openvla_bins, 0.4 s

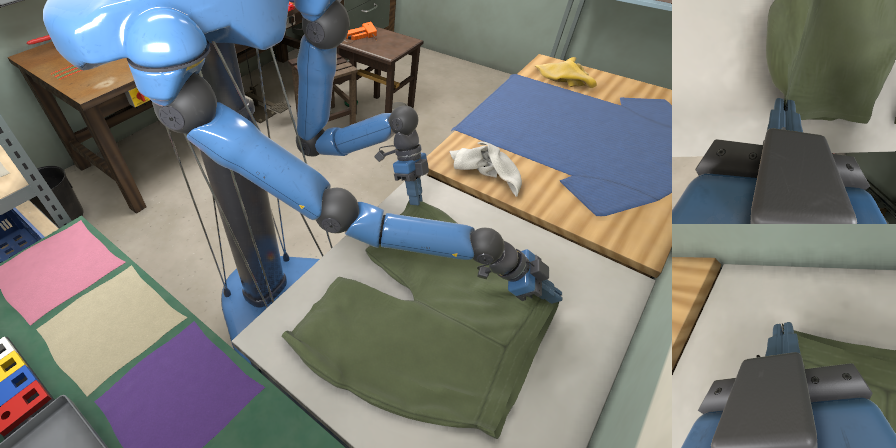R 488 160 979, 80 52 32, -27 77 -58, 3. L 223 -68 1218, 21 90 38, -67 42 -62, 4. Base. Camera 1047, -3 -69 -72

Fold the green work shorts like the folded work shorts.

119 118 104 136 126 131 0 121 105 110 86 133 150 0 128 128 128
